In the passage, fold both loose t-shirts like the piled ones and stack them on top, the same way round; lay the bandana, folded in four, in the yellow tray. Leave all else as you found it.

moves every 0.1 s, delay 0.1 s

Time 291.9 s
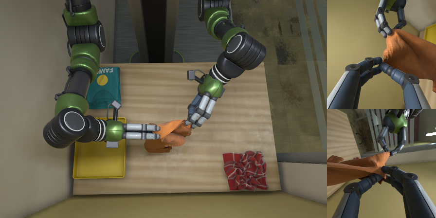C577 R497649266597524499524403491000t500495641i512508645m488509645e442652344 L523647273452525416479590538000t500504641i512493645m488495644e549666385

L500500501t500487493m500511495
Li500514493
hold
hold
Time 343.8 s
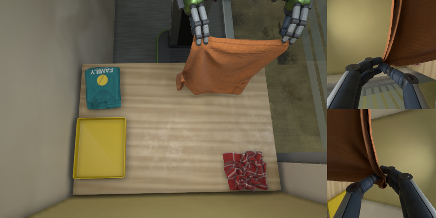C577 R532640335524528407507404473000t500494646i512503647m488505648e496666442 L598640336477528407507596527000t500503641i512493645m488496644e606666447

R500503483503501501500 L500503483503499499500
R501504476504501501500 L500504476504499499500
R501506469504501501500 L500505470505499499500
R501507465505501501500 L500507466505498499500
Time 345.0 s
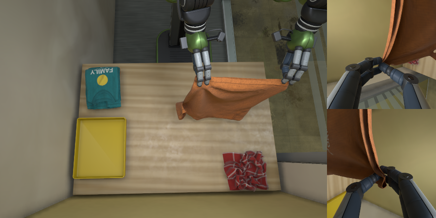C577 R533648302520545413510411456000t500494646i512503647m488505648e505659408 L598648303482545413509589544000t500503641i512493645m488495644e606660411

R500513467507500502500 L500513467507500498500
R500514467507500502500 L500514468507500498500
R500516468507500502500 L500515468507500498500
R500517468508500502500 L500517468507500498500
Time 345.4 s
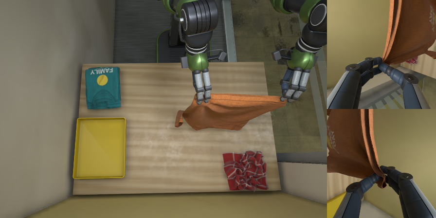C577 R533653291519552417512415449000t500494646i512503647m488505648e507654400 L598653292484552416511585551000t500503641i512493645m488495644e606656402

R500518469508500502500 L500518468508500498500
R500518469508500502500 L500518469508500499500
R500517472507500501500 L500517472508500499500
R500515476506500501500 L500516476507500499500
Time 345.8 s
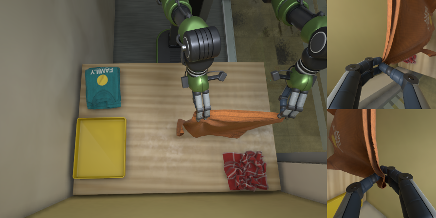C577 R533659279517561422514421441000t500494646i512503648m488505648e508647389 L598659280485561422512579559000t500503641i512493645m488495644e605649391

R500513482505500501500 L500513482505500499500
R500509488504500501500 L499509488504500499500
R500505494 L499505494
hold
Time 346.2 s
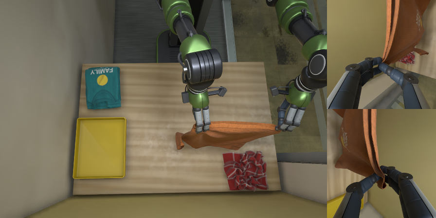C577 R533664271517566427515425435000t500494645i512504648m488505648e509641381 L598664272485566427513575565000t500503641i512493645m488495644e605643384

hold
hold
hold
hold
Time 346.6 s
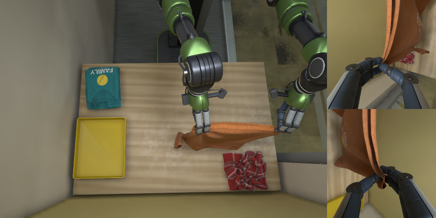C577 R533665271517567427515426435000t500494645i512504648m488505648e509640381 L598665272486567427513574566000t500503641i512493645m488495644e605642383

hold
L500500501
hold
hold
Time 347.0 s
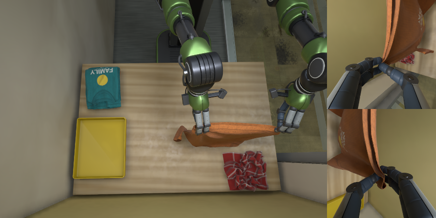C577 R533665271517567427515426435000t500494645i512504648m488505648e509640381 L598665271486567427513574566000t500503641i512493645m488495644e605642383

hold
hold
hold
hold
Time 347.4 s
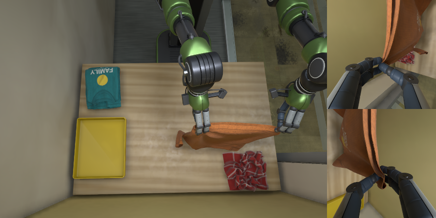C577 R533665271517567427515426435000t500494645i512504648m488505648e509640381 L598665271486567427513574566000t500503641i512493645m488495644e605642383

hold
hold
hold
hold
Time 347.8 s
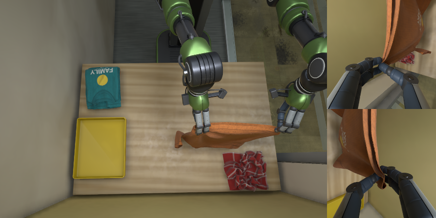C577 R533665271517567427515426435000t500494645i512504648m488505648e509640381 L598665271486567427513574566000t500503641i512493645m488495644e605642382

hold
hold
hold
hold
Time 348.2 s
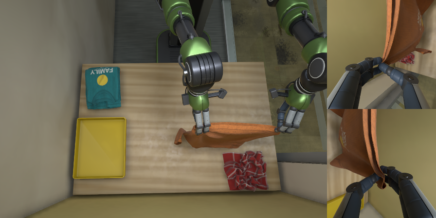C577 R533665271517567427515426435000t500494645i512504648m488505648e509640381 L598665271486567427513574566000t500503641i512493645m488495644e605642383

hold
hold
hold
hold
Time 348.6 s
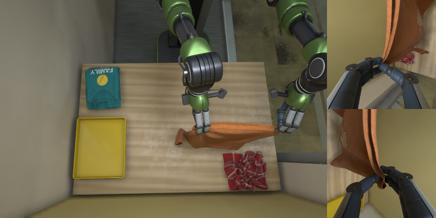C577 R533665271517567427515426435000t500494645i512504648m488505648e509640381 L598665271486567427513574566000t500503641i512493645m488495644e605642383

hold
hold
hold
hold
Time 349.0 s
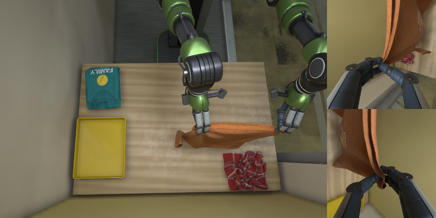C577 R533665271517567427515426435000t500494645i512504648m488505648e509640381 L598665271486567427513574566000t500503641i512493645m488495644e605642383

hold
R496500499 L497500499
R492500497 L493500497499500500500
R487500494 L487500494
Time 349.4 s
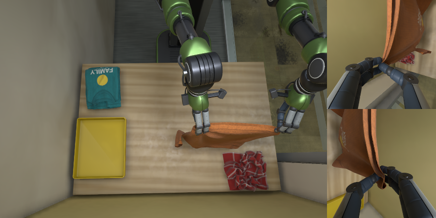C577 R533665270517567427515426435000t500494645i512504648m488505648e509640380 L598665271485567427513574566000t500503641i512493645m488495644e605642382

R483500492 L482500492499499500500
R478500490499500500500 L478500490499499501500
R475500489 L475500489
R473500489 L474500490499500500500
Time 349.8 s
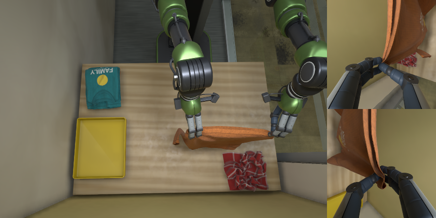C577 R526665267517566427515425435000t500494645i512504648m488505648e507639379 L591665268486566426512575565000t500503641i512493645m488495644e603640380

R473500490499500500500 L473500491499500500500
R471502491 L472501491
R470504492 L471504492
R471508494 L471508493
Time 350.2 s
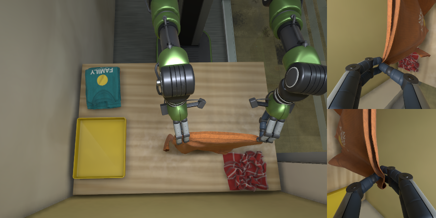C577 R515665262517566427515425436000t500494645i512504648m488505648e501637376 L580665263486566426512576564000t500503641i512493645m488495644e597636377

R475512495 L475513495
R485517500 L484517500
R494519505500501500500 L495519506
R503522513 L503522513
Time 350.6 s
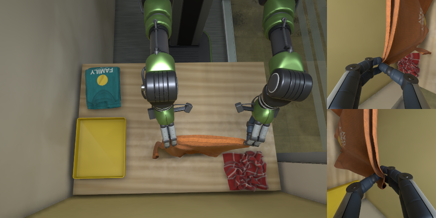C577 R508670261517566427515425436000t500494645i512504648m488505648e499636375 L574670262486566426512575564000t500503641i512493645m488495644e594634376

R507523518 L507523518
R509524522 L508523521
R508521522 L508521522
R508519523 L509519523
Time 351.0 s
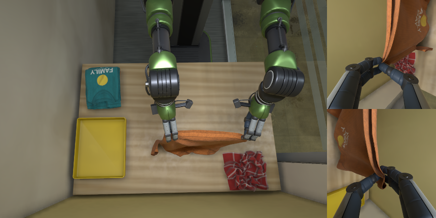C577 R511679268516566426514425436000t500494645i512504648m488505648e499644383 L576679268486566426512576564000t500503641i512493645m488495644e596642383

R509517523 L510517524
R510516525 L510516525
R511514526 L511515526
R510514527 L510514526
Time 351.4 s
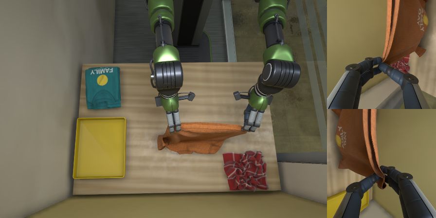C577 R514684275516566426514425436000t500494645i512504648m488505648e500648389 L579684276486565426512576564000t500503641i512493645m488495644e597647389

R509514526 L509514526
R507515525 L507515525
R506516525 L506516525
R505517525 L505517524
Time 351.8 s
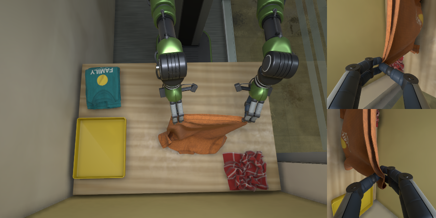C577 R517689284516566426514425436000t500494645i512504648m488505648e501654397 L582689285486565426512576564000t500503641i512493645m488495644e599653398

R504518524 L504518524
R503518524 L503519524
R503519524 L503519524
R503519524501499500500 L502519524
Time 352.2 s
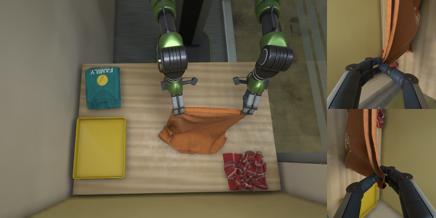C577 R518696293516566426514425436000t500494645i512504648m488505648e500659408 L584696294486566426512576564000t500503641i512493645m488495644e601659409

R503520524 L502519524501500500500
R502520523 L502520524
R502520523 L502520523
R501520523 L502520523
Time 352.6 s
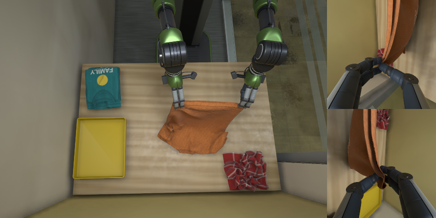C577 R519702301517566427515425435000t500494645i512504648m488505648e500661414 L584702301486566426512575565000t500503641i512493645m488495644e602661415

R501520523501500500500 L501520523
R501520523 L501520524501500500500
R501520523 L501520523
R500520523 L501520522
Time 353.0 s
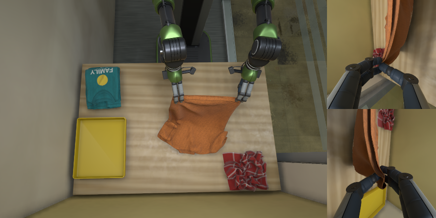C577 R519709308517567428515426435000t500494645i512504648m488505648e499663421 L585709309486567427512575565000t500503641i512493645m488495644e603664423

R500520523 L501521522
R501520522 L500520522
R501521523 L500520523
R500521523 L500521523
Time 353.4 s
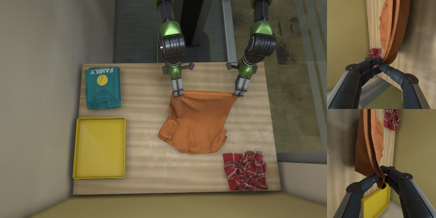C577 R520717317517567428515426435000t500494645i512504648m488505648e498665431 L585717318486567427512574566000t500503641i512493645m488495644e604665433

R500521522 L501521523
R500521522501500500500 L501521522501500499500
R500522522 L500521522
R500521522 L500522522
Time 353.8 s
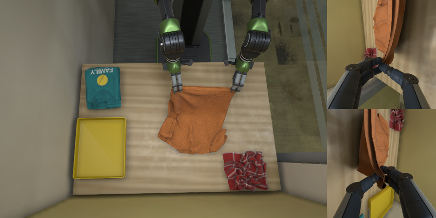C577 R519724324517568428515426434000t500494645i512504648m488505648e497666436 L585724325486567427513574566000t500503641i512493645m488495644e605666438

R500522522 L500522522t500488494
R500521522 L500521522
R500521522 L500521522
R500520522 L500521522
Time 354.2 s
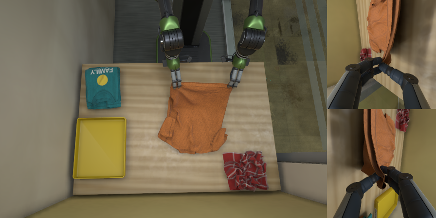C577 R519732333517568428515426434000t500494645i512504648m488505648e496666444 L585732334486568428513574566000t500503641i512493645m488495644e606666446

R500521523501500501500 L500521522
R500521522 L500521522501500500500
R500522522 L500521522i500514493
R500521522 L500521522
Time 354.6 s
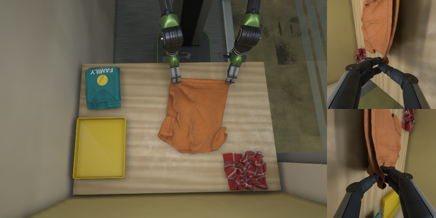C577 R519739339516568429515427433000t500494645i512504648m488505648e495666448 L585739340486568428513573567000t500503641i512493645m488495644e607666450

R500521522 L500521522
R500521522501500500500 L500521522
R500521522 L500521523501500500500
R500520522 L500520522m500512494
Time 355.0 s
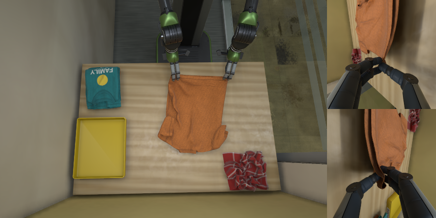C577 R519747348516569429515428433000t500494645i512504648m488505648e493666454 L585747349486568428513573567000t500503641i512493645m488495644e608666456

R500520522 L500520522
R499519521 L500519521
R499517518501500500500 L500517518
R500514514 L500514514501500500500
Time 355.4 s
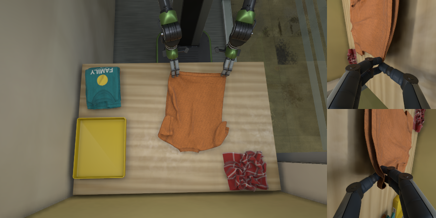C577 R519753355516569429515428433000t500494645i512504648m488505648e492665457 L585753356486569429513573567000t500503641i512493645m488495644e609665458

R500510510 L500510510
R500506506 L500506506
R500503503
hold
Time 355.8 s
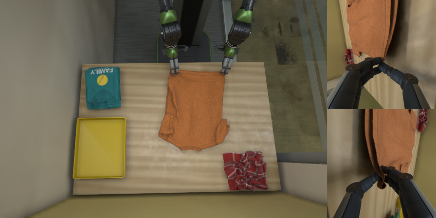C577 R519756358516570430515428432000t500494645i512504648m488505648e491665458 L585756359486569429513572568000t500503641i512493645m488495644e610665460

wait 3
R499502501 L499502501
R498504502 L497504503
R496507504 L496507506
R494509505 L495509508501501500500
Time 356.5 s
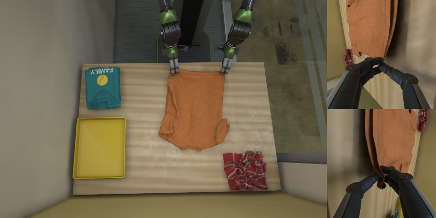C577 R519757359516570430515428432000t500494645i512504648m488505648e491665458 L584757360486569429513572568000t500503641i512493645m488495644e610665460

R493510507501500500500 L494511510
R492511509 L492511511
R492511510 L492511513501500500500
R492511510 L493511514
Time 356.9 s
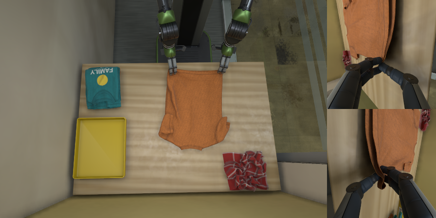C577 R517760361516570431515429431000t500494645i512504648m488505648e492665459 L582760363486570430513571569000t500503641i512493645m488495644e611665460

R493510510500500501500 L493511514
R493510512 L493510514
R493509513 L493509515
R493509513 L494509516
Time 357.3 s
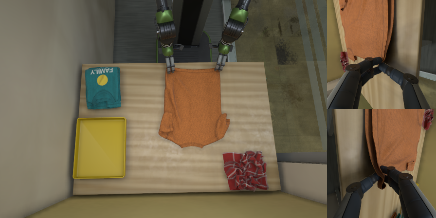C577 R514764365516570431516429431000t500494645i512504648m488505648e492664462 L579764368486570430514571569000t500503641i512493645m488495644e613665461

R494507512 L495508515
R495506511 L496506514
R496505509 L496504510
R497504507 L497503508
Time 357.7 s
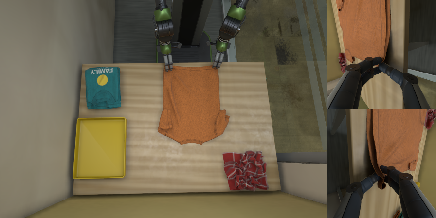C577 R512766368516570431516429431000t500494645i512504648m488505648e492664463 L577766373486570430514571569000t500503641i512493645m488495644e614664462

R498503504
L499502502
hold
hold
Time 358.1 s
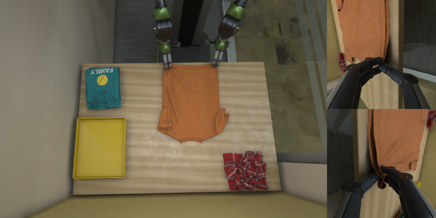C577 R511767370516570431516429431000t500494645i512504648m488505648e492664465 L576767375486570430513571569000t500503641i512493645m488495644e615664462

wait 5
R500500499
Rt500524486i500479489m500479489 L500500500500500499500
R500499498t500517490i500485492m500485492 L500500499t500493497i500510496m500507497
R500499498t500507496i500495496m500495496 L500499498t500504502i500500499m500497500
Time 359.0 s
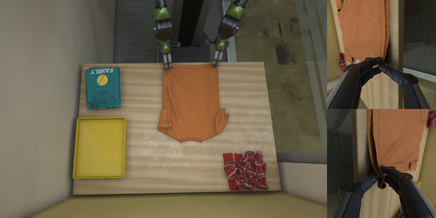C577 R511766370516570431516429431000t500494645i512504648m488505648e492664464 L576766375486571430514571569000t500503641i512493645m488495644e615664462

R500499498t500492500i500510499m500509499 L500498498t500512504i500493501m500491502
R500499498t500497500i500505499m500503499 L501498498t500513505i500492501m500491502
R500498499t500488501i500512499m500511500 L501499499t500514504i500491502m500490502
R499498499501500499500t500495500i500505500m500505500 L501499500t500507502i500494501m500494501
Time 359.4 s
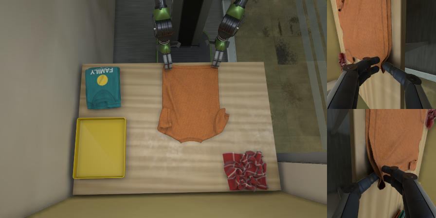C577 R511765369516570431516429431005t500488645i512511646m488510646e492664464 L577765374486571430514571569012t500516646i512486646m488486646e615664462

Rt500492500i500508500m500508500 L501499500t500504500m500496500
R499500501t500496500i500504500m500504500 L501500502t500502499i500497500m500497500
R499500507t500496500i500505500m500505500 L502500506
R498500513t500497500 L502500512t500502500i500498500m500498500
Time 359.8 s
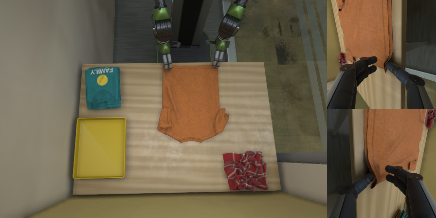C577 R510765370516571431515430431019t500481645i512518646m488518646e492664465 L577765374487571431514571569021t500520645i512481647m488481647e616664463

R498500518 L502500517
R498500520i500502500m500502500 L501500518
R499498518t500499500 L501498516
R499496515 L500496512
